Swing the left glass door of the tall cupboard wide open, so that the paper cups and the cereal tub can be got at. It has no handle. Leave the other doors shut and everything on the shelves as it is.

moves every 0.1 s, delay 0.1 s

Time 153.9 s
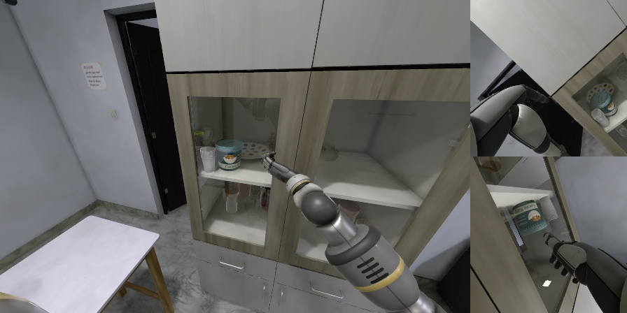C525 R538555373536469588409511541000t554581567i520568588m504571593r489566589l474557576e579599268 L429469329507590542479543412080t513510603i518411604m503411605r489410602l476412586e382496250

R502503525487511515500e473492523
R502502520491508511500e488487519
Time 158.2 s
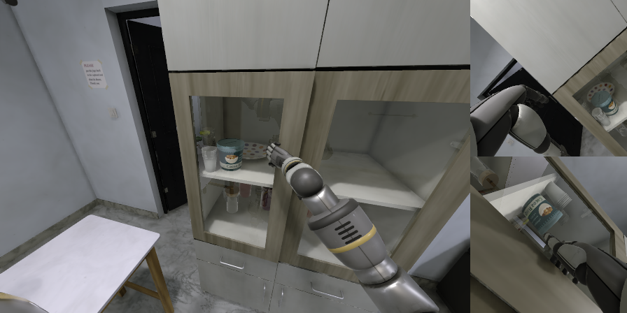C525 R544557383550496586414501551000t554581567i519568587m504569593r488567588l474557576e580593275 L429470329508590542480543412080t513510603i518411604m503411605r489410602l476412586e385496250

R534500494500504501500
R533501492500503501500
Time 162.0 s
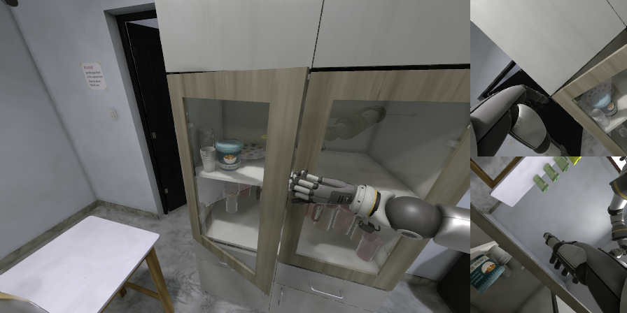C525 R545557342469496595405499469000t554581567i519568588m504571593r489565588l474557576e625535247 L429470329507590542479543412080t513510603i518411604m503411605r489410602l476412586e382496250

R528501520500488500500
R533501533500485499500
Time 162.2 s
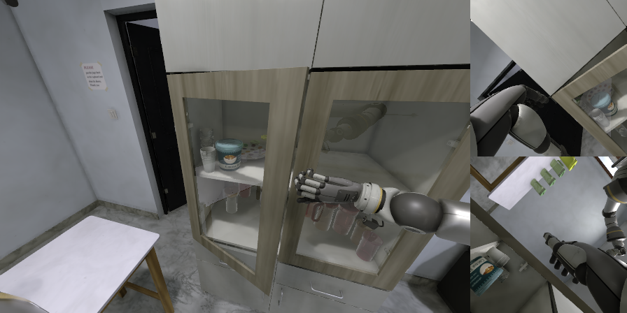C525 R548557344464496593407499464000t554581567i519568588m504571593r489565588l474557576e625533248 L429470329507590543479543412080t513510603i518411604m503411605r489410602l476412586e382496250

R525501542500486499500
R510500545499490500500
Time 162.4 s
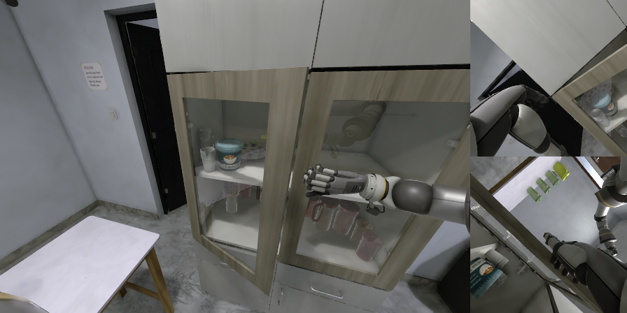C525 R555557352453496588412500453000t554581567i519568588m504571593r489565588l474557576e621529254 L429470329507590543479543412080t513510603i518411604m503411605r489410602l476412586e382496250

R494499543500493500500
R481499535500495500500e471502539
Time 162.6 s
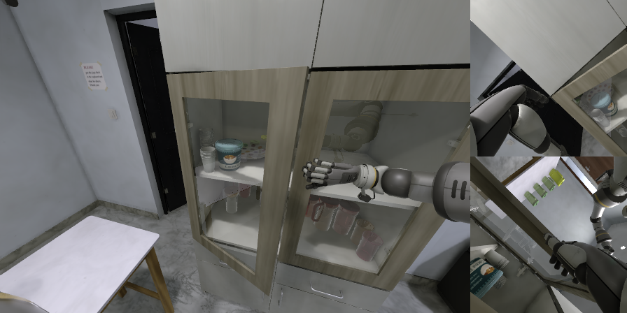C525 R556558361447497585415500447000t554581567i519568588m504571593r489565588l474557576e616529263 L429470329507590542479543412080t513510603i518411604m503411605r489410602l476412586e382496250

R473500523500497500500e476501530
R470499510500498500500
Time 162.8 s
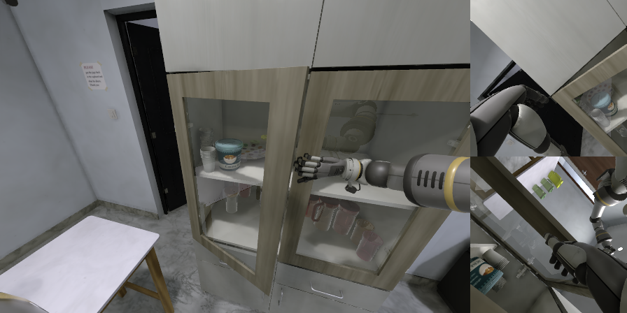C525 R549557369443497582418500443000t554581567i519568588m504571593r489565588l474557576e607529275 L429469329507590542479543412080t513510603i518411604m503411605r489410602l476412586e382496250

R471500496500498500500
R474500485500497500500
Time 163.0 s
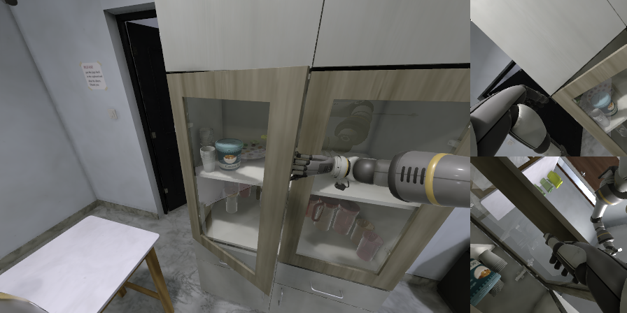C525 R542557368442497581419500442000t554581567i519568588m504571593r489565588l474557576e606529276 L429469329507590542479543412080t513510603i518411604m503411605r489410602l476412586e382496250

R478500480501497500500
R478499476501497500500
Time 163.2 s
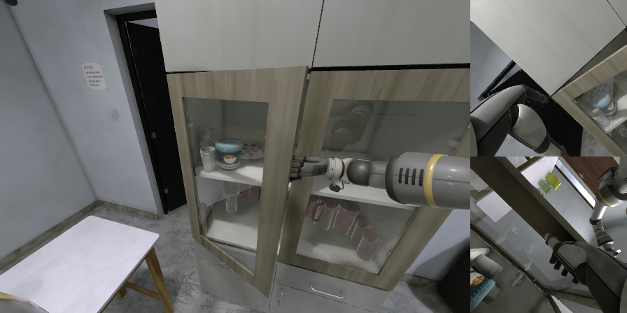C525 R538557365440497580420500440000t554581567i519568588m504570593r489565588l474557576e606529276 L429469329507590542479543412080t513510603i518411604m503411605r489410602l476412586e382496250

R479499473500497500500e508495490
R477500469500496500500e507495491
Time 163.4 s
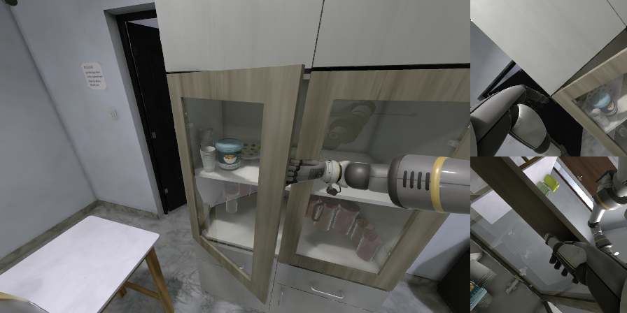C525 R532557358438497578422500438000t554581567i519568588m504570593r489565588l474557576e609528273 L429470329507590542479543412080t513510603i518411604m503411605r489410602l476412586e382496250

R473500466500496500500e507496491
R467501464500496500500e505499494
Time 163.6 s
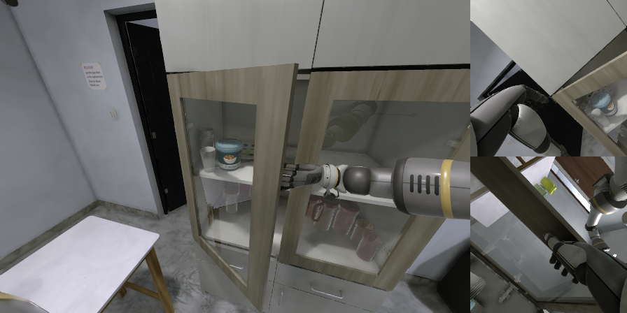C525 R527557351436497577423500436000t554581567i519568588m504570593r489565588l474557576e610527271 L429470329507590542479543412080t513510603i518411604m503411605r489410602l476412586e382496250

R464500464500496500500
R462499465500496500500m501501500
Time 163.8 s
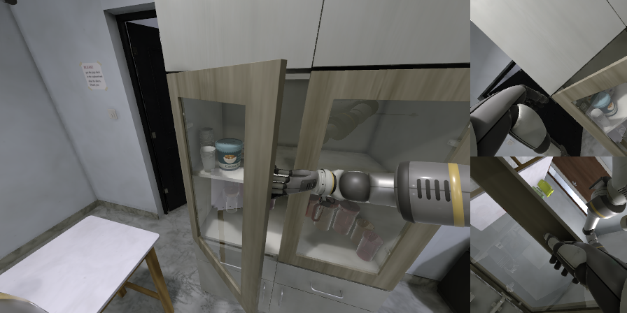C525 R519557343434497575425500434000t554581567i519568588m504570593r489565588l474557576e611527270 L429469329507590542479543412080t513510603i518411604m503411605r489410602l476412586e382496250

R460499467500496500500
R457501469500497500500
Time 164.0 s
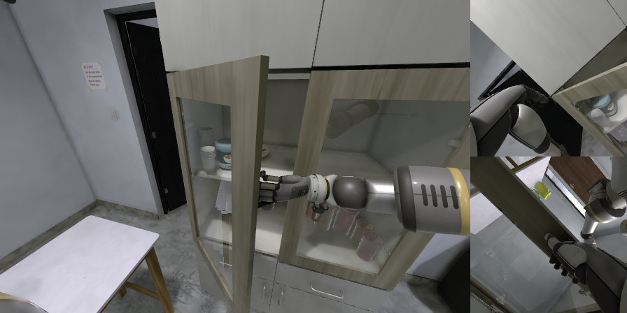C525 R510557335432497573427500432000t554581567i519568588m504571593r489565588l474557576e611528271 L429469329507590542479543412080t513510603i518411604m503411605r489410602l476412586e382496250

R456501471500497500500e490510513
R455500473500496500500e486513517
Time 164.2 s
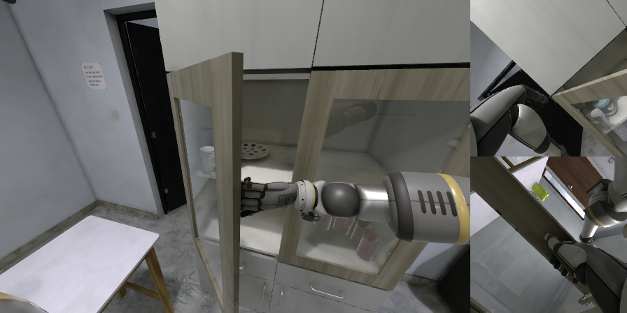C525 R500557329430497571428500430000t554581567i519568588m505571593r489565588l474557576e609531273 L429469329507590542479543412080t513510603i518411604m503411605r489410602l476412586e382496250

R454500475500496500500m499500500e484520519
R453501478499497500500e481527521
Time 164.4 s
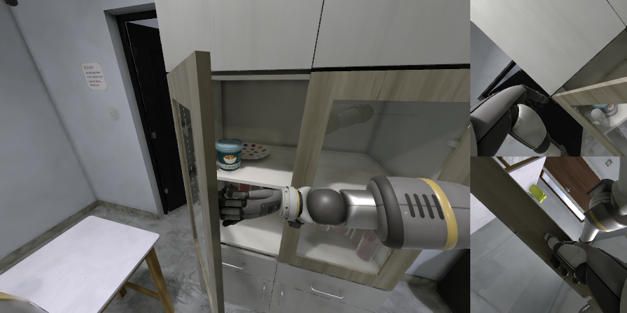C525 R490557323428497569431500428000t554581567i519568588m504571593r489565588l474557576e606536278 L429470329507590542479543412080t513510603i518411604m503411605r489410602l476412586e382496250

R452500481500497500500e475530523
R450500482500497500500e469534524
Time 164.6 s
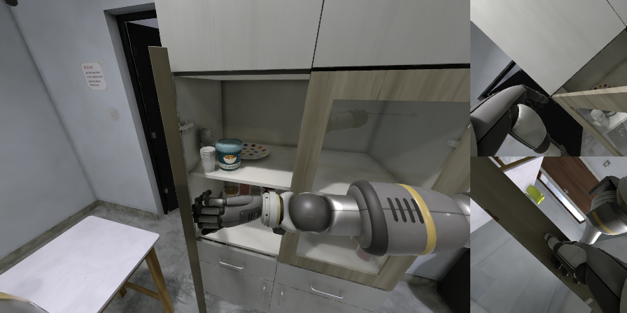C525 R479557319427497568432500427000t554581567i519568588m504570593r489565588l474557576e600542282 L429469329507590542479543412080t513510603i518411604m503411605r489410602l476412586e382496250

R449500484500497500500
R449500487500497500500
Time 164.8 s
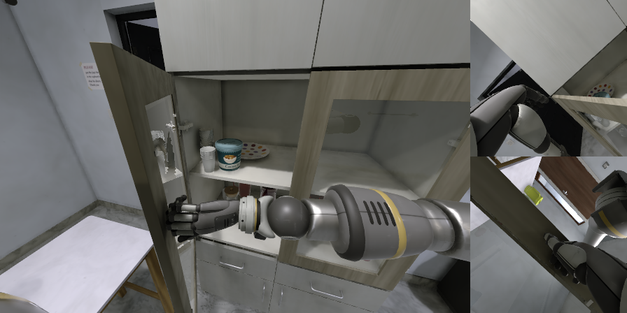C525 R471557316425497567433500425000t554581567i519568588m504570593r489565588l474557576e597546285 L429469329507590542479543412080t513510603i518411604m503411605r489410602l476412586e382496250

R449500491500498501500
R448500493500498501500
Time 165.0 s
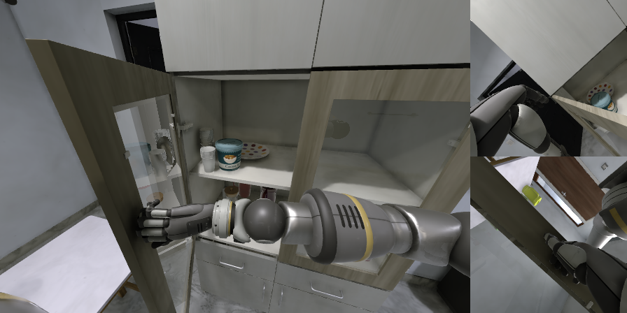C525 R457557313424497565435500424000t554581567i519568588m504571593r489565588l474557576e582557292 L429469329507590542479543412080t513510603i518411604m503411605r489410602l476412586e382496250

R448500495500497500500
R449500498500497500500m501500500
